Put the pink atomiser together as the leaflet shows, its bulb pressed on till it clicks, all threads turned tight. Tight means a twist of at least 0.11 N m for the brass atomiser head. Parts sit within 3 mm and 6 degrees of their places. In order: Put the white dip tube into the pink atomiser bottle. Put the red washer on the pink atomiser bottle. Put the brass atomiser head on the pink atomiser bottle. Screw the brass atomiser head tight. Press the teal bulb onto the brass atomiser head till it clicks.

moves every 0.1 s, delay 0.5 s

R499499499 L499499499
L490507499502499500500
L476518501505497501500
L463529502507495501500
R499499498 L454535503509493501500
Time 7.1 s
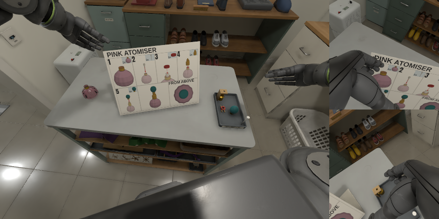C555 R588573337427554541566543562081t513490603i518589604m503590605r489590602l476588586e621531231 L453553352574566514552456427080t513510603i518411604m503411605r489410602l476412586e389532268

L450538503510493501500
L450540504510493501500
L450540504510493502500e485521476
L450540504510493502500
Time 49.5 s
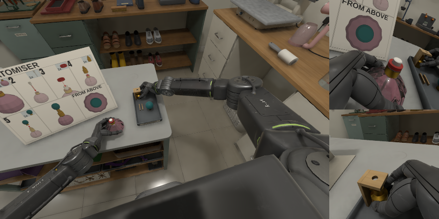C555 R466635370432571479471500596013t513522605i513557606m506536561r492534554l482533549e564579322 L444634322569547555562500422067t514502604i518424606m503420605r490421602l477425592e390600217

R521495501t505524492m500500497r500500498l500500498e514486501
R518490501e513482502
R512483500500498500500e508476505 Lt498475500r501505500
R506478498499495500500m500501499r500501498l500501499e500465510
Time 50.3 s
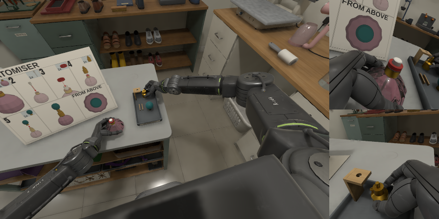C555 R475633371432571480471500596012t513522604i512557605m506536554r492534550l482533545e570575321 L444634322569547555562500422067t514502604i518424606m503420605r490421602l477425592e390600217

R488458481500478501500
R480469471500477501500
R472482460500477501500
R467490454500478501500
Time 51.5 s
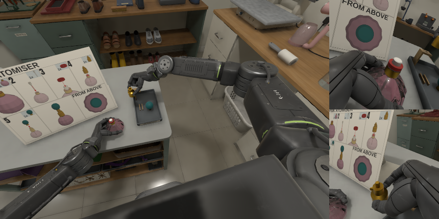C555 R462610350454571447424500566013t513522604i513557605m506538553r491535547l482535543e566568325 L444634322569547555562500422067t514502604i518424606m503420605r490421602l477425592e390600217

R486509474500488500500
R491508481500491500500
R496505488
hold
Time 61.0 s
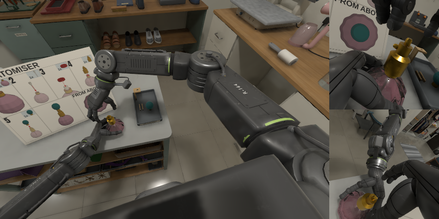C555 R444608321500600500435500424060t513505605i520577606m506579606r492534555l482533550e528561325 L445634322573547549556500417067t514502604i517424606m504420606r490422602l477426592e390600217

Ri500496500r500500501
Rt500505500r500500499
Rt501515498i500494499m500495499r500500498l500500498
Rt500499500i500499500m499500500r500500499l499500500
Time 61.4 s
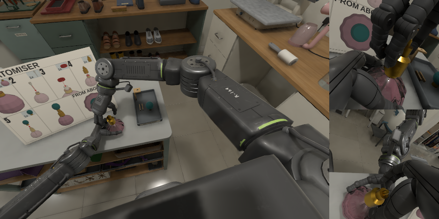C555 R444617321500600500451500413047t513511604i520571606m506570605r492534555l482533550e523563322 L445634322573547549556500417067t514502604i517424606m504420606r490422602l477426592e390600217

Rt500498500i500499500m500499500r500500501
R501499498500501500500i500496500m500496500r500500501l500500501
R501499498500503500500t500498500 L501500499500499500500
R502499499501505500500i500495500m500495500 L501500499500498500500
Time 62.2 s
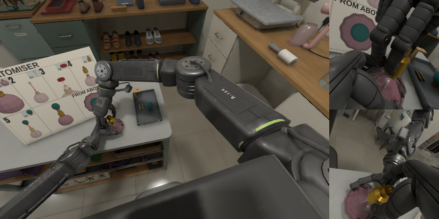C555 R444619321500600500455500410035t513516604i520564605m505564605r492533555l482533550e521563321 L445634322574547549555500417067t513502604i518425605m503420605r490421602l477426592e390599217

R501500500500542500500t500503500i500499500m500499500e533487511 L502500499500484500500e521521491
R502499501500553501500t501511499i499496499m500495498r500501498l500500499 L502500498500480500500
R502499500500558501500t502520496i499492497m500491496r500500497l500500498 L502500498500479500500
R502499499500557501500t502522494i498489496m499489495l501500498 L501500498501479500500
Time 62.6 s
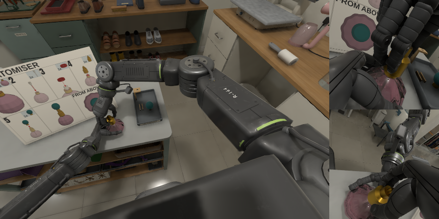C555 R444619321500600500449500414030t512515604i520558605m505557605r492533555l482533550e523563322 L445634322573547550557500418067t513502604i518425605m503420605r490421602l477426592e390600216

R502499498499553501500i498488496r500500498l501500498e503460501 L501500499501480500500
R501499497499549502500t501522493i498486496m499488496r500500498l501501498e504485501 L501500499500481501500
R501499498499552501500r500500498 L501500499500480501500e536522498
R500498500500557501500r500500498l500500498 L501500499500479500500
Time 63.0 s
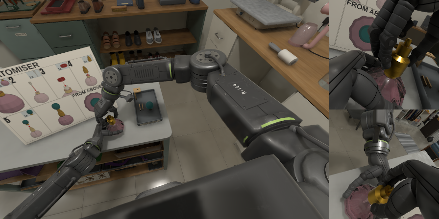C555 R444619321501600501418502442026t513518604i520557606m505556605r492534555l482533550e532559326 L445634322564547561569500427067t513502604i518425605m503420605r490421602l477425592e396606214

R500498500501562501500t503521493r500500498l500500498 L502501500500477500500t499475500i500512500r500506501
R500498500501564501500e469513492 L501500500500477500500
R500498500501564501500t504522493r500500498l500500498e457496488 L501500500500477500500
R500499499501562501500e451491484 L502500500501477500500
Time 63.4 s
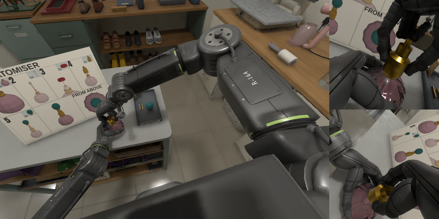C555 R444620321502600500400502503022t512521604i520556605m504555605r492534552l483533547e535547327 L444634322549547574583500445067t512502604i518425605m503420605r490422602l477425592e407614211

R500498499502547500500 L502500500501482501500r501504500
hold
Rr500501499l500501499
R501498498500503499500
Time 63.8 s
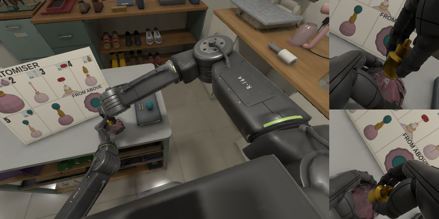C555 R444620321501600499425501566022t511521604i520555605m504554605r492534550l482534545e531553326 L444634322529547583594500467067t512502604i518425605m503420605r489422602l477425592e420621211

hold
hold
R501498499500498500500t503514496i499492498m500493497r500501500 L502500499500500500500
R501498499500496500500t500502500i500499500m500499500r499500500 L502500499500501500500t499476500i499514500r501506501
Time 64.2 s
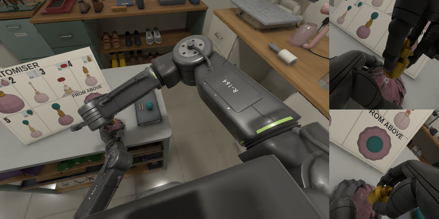C555 R444620321499600500473500596022t511520604i520555605m504554605r492534548l482534544e519551322 L443634322511547588599500488067t513502604i518425605m503420605r490421602l477425592e432625213

R501499499500493500500t500499500i500501500m500501500r500499500 L501500500500502500500
R501499498499491499500t500499500i500502500m500502500r500499500 L501500500500503501500
R501499498499483499500t500499500i500502500e515505506 L501500500500506501500r501505500l501501501
R501499499500474500500t500498500i500502500m500502500 L501500500500509500500
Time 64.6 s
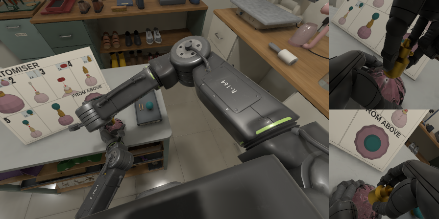C555 R444620321500600500476499597022t511520604i520555605m504554605r492534548l482534543e518551321 L443634322510547588599500488067t513501604i518425605m503420605r490421602l477425592e433625213

R501500500500461500500t501494500i500507500m500508500r500500502l500500501 L500500500500514500500
R501499500500450500500t501493500i499508500m501510499r500501504l500499503e533492511 L500500500500518500500e463487496
R501499500500443500500t501496500m501508499r500500504 L499499500500521500500
R502499499500441501500m501503499l501499505e525482506 L499500500500521500500
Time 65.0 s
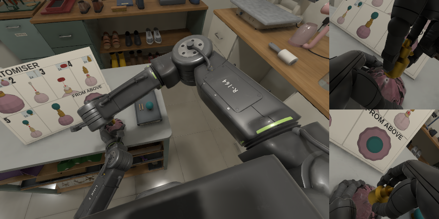C555 R444620321500600501469499595026t511518604i521557606m504556606r492534548l482534543e519550322 L443634322512547588599500486067t513501604i518425605m503420605r490421603l477425592e432625213

R502499500499444501500r500500502 L499500500500520500500
R502498500499449501500m500499500r500500502l500500503 L500500500500519500500
R500498501499453501500 L500499500500518500500
R499497502500455502500r500500502l500500501 L500500500500517500500
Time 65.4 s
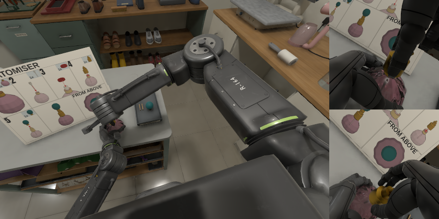C555 R443620321501600500434500575037t512514604i521563606m504563606r492534549l482534544e527551325 L444634322524547585596500472067t514502604i518425605m504420605r490421602l478426592e424623211

R499498501499455502500 L500500500500516500500
R500498500499452502500r500500502 L500500500500517500500
R501499499499446501500e484542494 L500499500500519500500
R501500499499442501500 L500499500500521500500
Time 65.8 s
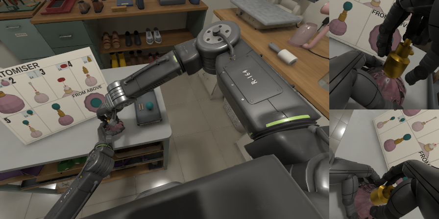C555 R444620320502600500402502518041t512512604i520566606m505566605r492534553l482533549e533544327 L444634322544547577587500450067t514502604i518425605m504420605r490421602l478426592e411616211

R500499498499440501500 L499500500500522500500
R501499498499453501500 L499499499501517500500
L499499499
hold
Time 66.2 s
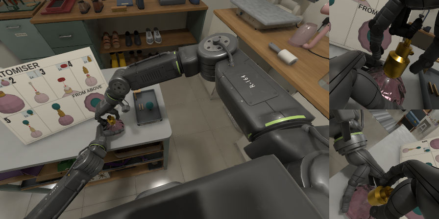C555 R444620321501600501406501465041t512513604i520566606m505566605r492534555l482533550e535554327 L445634322558547567576500435067t514502604i518425605m504420605r490421602l478426592e401610212

R502499499501497500500
hold
hold
hold
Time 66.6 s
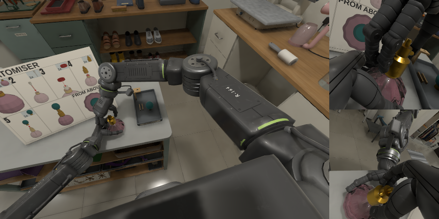C555 R444619321500600500448500415041t512513604i520566606m505566605r492534556l482533550e524563323 L445634322572547551558500419067t514502604i518425605m504420605r490421602l478426592e392601216

R501499499500502500500t501504500i500495500m500497500
R501499499500505500500t501505500i500494500m500495500e502495502 L501500499500499500500
R501500499500506500500e504496502 L501500499500498500500
R501500499500507500500t500504500i500494500m500495500 L501499499500497500500
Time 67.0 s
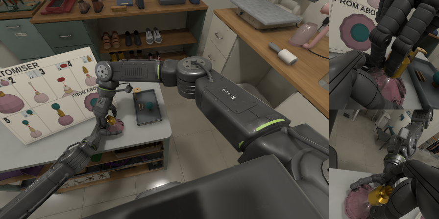C555 R444619321500600500456500410041t512513604i520566606m505566605r492534556l482533550e521563322 L445634322573547549556500417067t514502604i518425605m503420605r490421602l477426592e390600216

R501499499500511500500t500504500i500494500m500496500 L501499499500496500500
R501499500500518500500t500504500i500494500m500496500 L501500499500494500500e507507497
R502499500500533500500t500499500i500498499m500496500 L502500499500488501500
R502500500500547500500i500499499m500496500 L502500499500483501500
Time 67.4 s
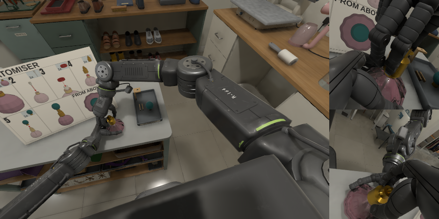C555 R444619321500600500453500412034t513516604i520561606m505563605r492534556l482533550e521563322 L445634322573547550556500417067t514502604i518425605m503420605r490421602l477426592e390600216

R502499499500555500500m500495500e529470511 L502500498500480500500
R502499499500558501500t500505499i499496499m500499499 L502500498500479500500e533528490
R502499499500554501500t501515497i499492498m500495498r500500498l500500499e501442500 L501500498500480500500
R502499498499549501500t502523494i498488497m500492496l500500498e498460498 L501500499501481500500
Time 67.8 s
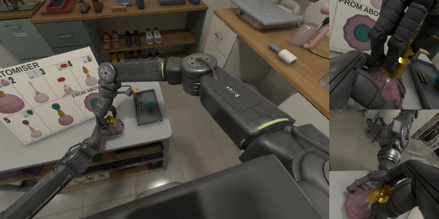C555 R444620321500600500440500420026t512518605i520557606m505558605r492534556l482533550e525562323 L445634322570547553560500420067t513502604i518425605m503420605r490421602l477426592e392602215

R502499497499546501500t503523493i498487496m500490496r500500497e499488499 L501500499501482500500t498475500i498513500m501508500l499500500
R501499497500551501500t504522493i498485496m500489496l501500498 L502500500500481500500
R501499499501557501500r500500498l501500498 L502500500500479500500
R500499500501562502500r500500498 L502500501500478500500
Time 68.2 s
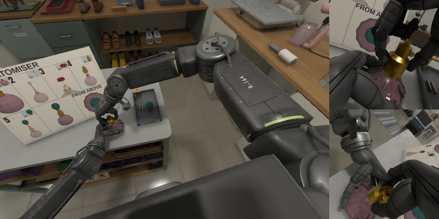C555 R443619321502600501404502472025t512518604i520557605m505555605r492534555l482533550e534552327 L444633322557547568577500436067t513502604i518425605m503420605r490422602l477426592e400609212

R500499500502563502500t506521493r500500498l500500498e469514492 L502501501500478500500
R500499499502564501500e458505487 L503501501500477500500
R499498499502560500500t506522493r500500498l500500498 L503500501500478501500
R500498499501542500500e467504488 L503500500500485501500
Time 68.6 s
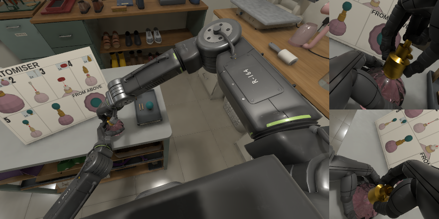C555 R444620321502600499405502530022t510522604i520556605m505555605r492534553l482533547e534544327 L444633322541547578589500454067t512502604i518426606m504420605r490422602l477425592e412617210

R500498499501522499500r499500498l500501498 L503500500500492501500t500475500r500505500l500501500
R500499498501508499500
L503500500
Rt506523492r500501499l500501499
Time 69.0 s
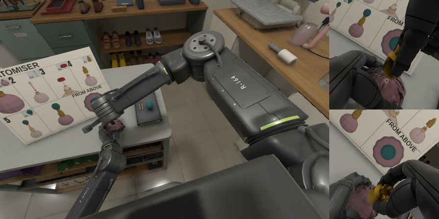C555 R444620321500600499450501587022t511521604i521556606m506554605r492534551l482533545e526550325 L443634322519547586598500479067t512502604i517425606m504420605r490421602l476425592e426623211

hold
R501499499500499500500t503512497i499493498m499495498
R501499499500496500500t500499500i500499500m500499500r500499501l500499501 L503500500500501500500
R500499499500494500500i500501500m500501500e504502502 L503500500500502500500
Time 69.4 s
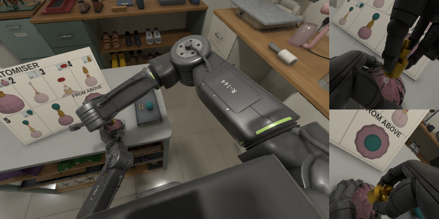C555 R444620321500600500476500597022t511521604i521556606m506554605r491534548l482534543e518550321 L443634322510547588599500489067t513501604i517424606m504420605r489421602l476425592e434625212

R500499499500493500500t500498500i500502500m501502500 L503500500500503500500
R501499498500488500500t500499500i500502500m500502500e512505505 L502500500500505500500
R501499499500479500500t501498500i500503500m500502500 L502500500500508500500
R501499500500467500500t501493500i500508500m500508500r500500502l500500501 L501500500500512500500e475492497
R501499500500455500500t501494500m500510499r500499502l501499503 L501500501500517500500
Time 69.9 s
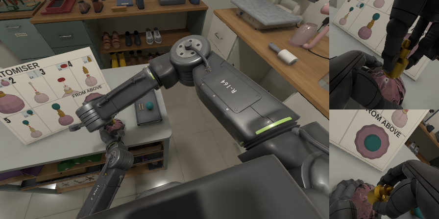C555 R444620321500600500475500597023t511520604i521556606m505555605r492534548l482535543e518550321 L443634322510547588599500489067t513501604i517424606m504420605r489421602l476425592e434625212

R501499500500446500500t501496500i499505499m500507499r500501504 L500500500500520500500
R502500500500441500500t501499500m500502500r500500503l501498503 L500500500500521500500
R502499500500442500500l500500503e520482504 L500500500500521500500
R502499500500447501500r500500502 L500500500500519500500e462481501
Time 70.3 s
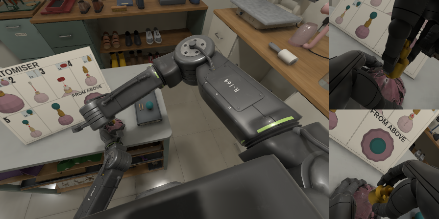C555 R444619321500600500462500592028t511518604i521559606m505558606r492533549l482534544e521551323 L443633322514547587599500484067t513501604i517424606m504420605r489421602l476426592e432625212

R501498501499452501500l500501502 L500500500500518500500
R500497502500455502500r500500502 L500500500500517500500
R499497502500456502500l500500501 L500500500500516500500
R500498501499455502500r500500501 L500500500500516500500
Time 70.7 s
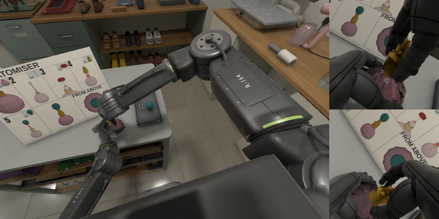C555 R443620321501600500417501556041t512513604i520565605m505566605r492534552l482533547e531549326 L444634322532547582593500463067t513501604i517424606m504420605r489421602l476426592e420621210

R501499500499450501500 L500500500500518500500
R501500499499444501500e478539492 L500500500500520500500
R501500498499440501500 L500500500500522500500
R500499498499444501500 L500499500500520500500
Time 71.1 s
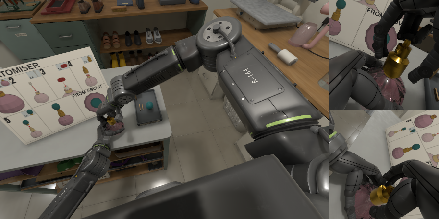C555 R444620321502600501400502499040t512513604i520565605m506566605r492533554l482533549e534544327 L444634322549547573583500444067t513501604i517424606m504420605r489421602l476426592e408615211

R500498498499461501500 L499499500500514500500t498476500m500508500r501506501
hold
hold
Lt497476500i500514500r501505500
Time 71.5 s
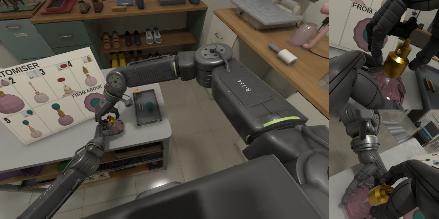C555 R444620321501600501417501445040t512513604i520565605m506566605r492533555l482533550e532558326 L445634322563547562570500428067t514501604i517424606m504420605r489421602l476426592e398607213

hold
Rt500501500m500499500
R501500499501501500500t500505500i500495500m500495500
R502500499501503500500 L501500499500499500500
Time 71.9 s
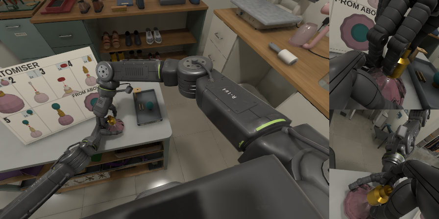C555 R444619321499600499455499411040t512513604i520565605m506566605r492533555l482533550e522563322 L445634322573547549556500417067t514502604i517425606m504420605r489422602l476426592e391600216

R502499499500505500500t500505500m500495500 L501500499500498500500
R502499499500506500500t500504500i500496500m500495500
R501499499500509500500t500504500i500496500m500495500 L501500499500497500500
R501500500500514500500t500504500m500495500e510495505 L501500499500495500500
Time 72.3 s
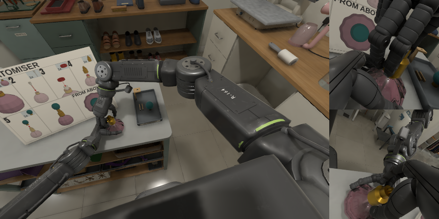C555 R444619321500600500456500410040t512513604i520565605m506565605r492533555l482533550e521563321 L445634322573547549555500417067t513502604i518425606m504420605r490422602l476426592e390600217

R501500500500527500500t500499500i500496500m500495500 L502500499501490500500
R501500500500542500500i500499501m500499500 L502500499501485501500e523521490
R502499500500553500500t501510498i500497499m500495498 L503500499500481501500
R502499500500557501500t502519495i499493498m499491496r500500498l501500498 L502500499500479500500
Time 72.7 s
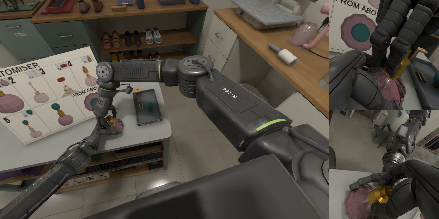C555 R444619321500600500451500413030t512518604i520560605m505560605r492533555l482533550e522563322 L445634322573547550557500418067t513502604i518425606m504420605r490422602l476426592e391600216

R502499499500556502500t503525492i498489496m499489495 L502500499500479500500
R502499498500551502500m499489495r500500497e497449498 L501500499501480500500
R502498496499546501500i498488497m500489496l501500498e497473498 L501500499500482500500
R501499496499547501500r500500498e500501500 L501500499500482500500
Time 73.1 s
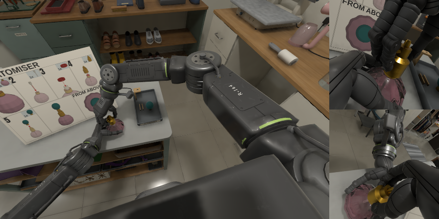C555 R444620321501600501429501430027t512518605i520557605m506556606r492533555l482533550e529560325 L445634322568547557564500423067t513502604i518425606m504420605r490422602l476426592e395605214

R500499498499553501500r500500498l500500498e498519501 L502500500500480500500
R500499500500559502500m499487495r500500498l500500498 L502500500500479500500t500475500i498512500l501501500
R500499500501563502500e474518494 L503500501500477501500
R500499500501564501500m499488495r500500498l500500498e462508489 L503500501500477501500
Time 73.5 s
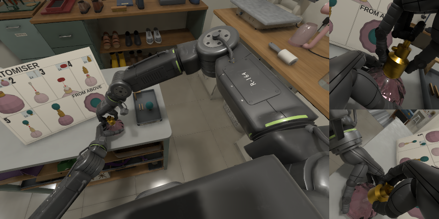C555 R444620321501600502401501488022t512522604i520557605m505555605r492533553l483533548e534545327 L444634322553547571580500440067t513502604i518425606m504420605r490422602l476426592e406613210

R500499499501564500500e455504485 L503500500501477500500
R500498499501553500500 L502500500501481500500
R500498498501533500500 L502500499500488500500
Rr500501499l500501499
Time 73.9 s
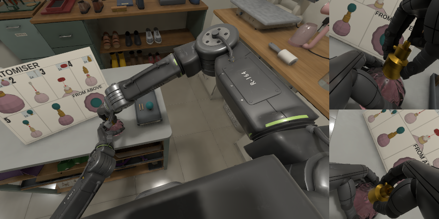C555 R444620321501600499411502546022t511522604i520557605m505555605r492533551l483533546e533548327 L444634322536547581591500459067t512502604i518426606m504420606r490422602l476426592e418620210

hold
hold
hold
R501499499500498499500t503512498i500494499m500494498
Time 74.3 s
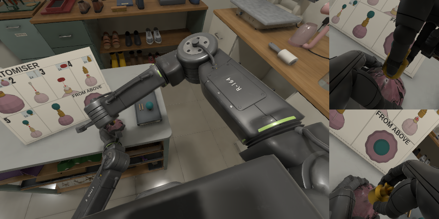C555 R444620321499600499464500593022t510521604i519557605m505555605r492533549l482533544e520550323 L443634322514547587599500484067t513502604i517425606m503420606r489422602l477426591e433625212

R501499499500496499500t500499500i500499500m500499500 L502500500500501501500
R501499499500494499500i500501500m500501500 L502500500500502501500t499476500i499514500l499500501
R501499499500491499500t500499500i500502500m500502500 L502500500500504500500
R501499499500483499500t500499500i500502500m500502500e515505506 L501500500500506500500
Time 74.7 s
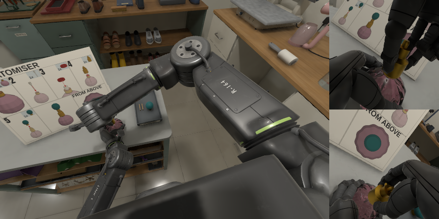C555 R444620321499600500476499597022t510521604i519557605m505555605r492534548l482534543e518551321 L443634322510547588599500489067t513502604i517425606m503420606r489422602l477426591e435626212

R501499499499474500500t500498500i500503500m500502500 L501500500500509500500
R501500499499461500500t501493500i500508500m500509499r500500503l500499503 L501500500500514500500
R501500499499450500500t502494500i500506500m501510499e533492511 L500500500500518500500e462489495
R501499500500443500500m501507499 L500500500500521500500
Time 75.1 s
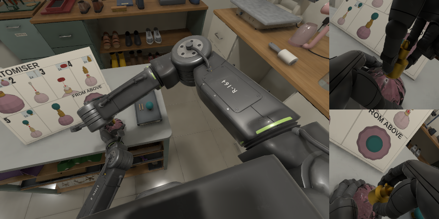C555 R444620321500600501471499596025t510519604i520558606m504556606r492534548l482534543e518551322 L443634322511547587599500487067t513502604i517425606m503420606r489422602l476425592e435626212

R501499500500441501500m501502500r500500504l500500504e525482506 L499500500500521500500
R502499500499445501500t501500500m500499500 L499500500500520500500
R502498500499450501500r500500504 L500499500500518500500
R500497502500454501500 L500500500500517500500
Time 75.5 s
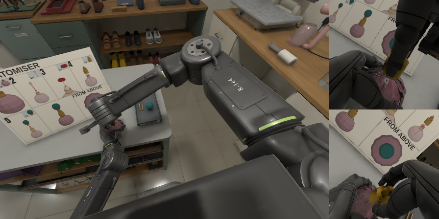C555 R443620321501600500440500580035t510516604i520563606m504562605r492534549l482533545e524552324 L444634323522547585597500475067t513502604i517425606m503420606r489422602l476426592e430624211

R499497502500456502500l500500501 L500500500500517500500
R499498501499456502500 L500500500500517500500
R500499500499453501500e498546500 L500500500500517500500
R501499499499447501500 L500499500500519500500e466474510
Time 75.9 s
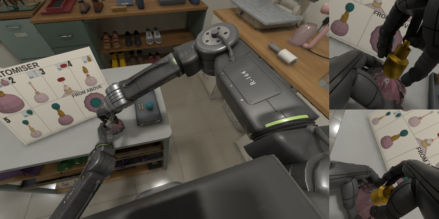C555 R444620320502600500403502525041t512513604i520566606m505566605r492534554l482533549e533546327 L444634323541547578588500453067t513502604i517425606m504420606r490422602l476426592e416619210

R501499499499442501500 L500499500500521500500
R501499498499440501500 L500499500500522500500
R501499498499451501500 L499500499500517500500
R501499497499471501500 L499499499500510500500
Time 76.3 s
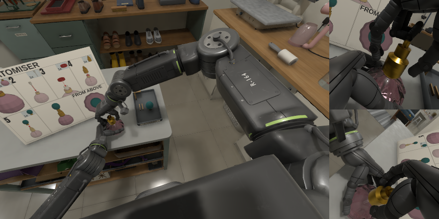C555 R444620321501600501404502473040t512513604i520566606m505566605r492534555l482533550e535549327 L444634323556547568577500437067t513502604i517425606m504420606r490422602l476426592e405613211

hold
hold
hold
hold
